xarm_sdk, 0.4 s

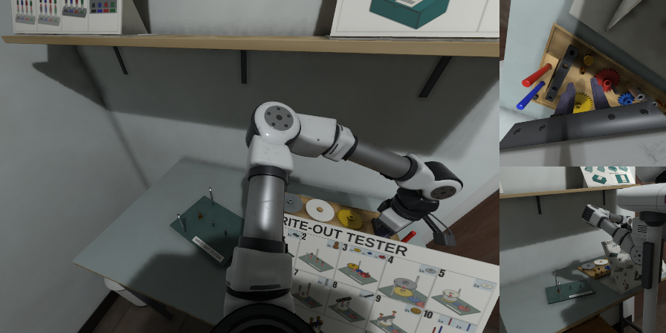R 585 -323 1000, 1 0 -100, -58 81 -1, 30. Base. Camera 254 15 1474, 77 14 -62, 17 -98 0
arm.set_servo_cartesian([584.8, -323.2, 1000.0, -179.6, 0.2, -144.4])
arm.set_gripper_position(230)
base.move(0.0, 0.0, 0.0)

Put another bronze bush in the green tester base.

arm.set_servo_cartesian([583.0, -324.4, 950.3, -179.5, 0.2, -144.4])
base.move(-0.2, -0.2, 0.0)
